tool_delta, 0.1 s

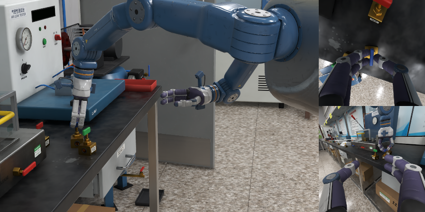R 31 441 1650, -83 0 -55, -55 0 83, 58, tips 0 -38 146, 12 37 147, -12 37 147. L -265 485 1575, -19 98 0, -15 -3 99, 7, tips 0 12 145, 12 -12 147, -12 -12 146. Camera 561, 0 27 96, 100 2 0

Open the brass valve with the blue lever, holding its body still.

R501500500500500500499t500500500i500500500m500500500 L503502484500500500524t500513500i500486500m500486500
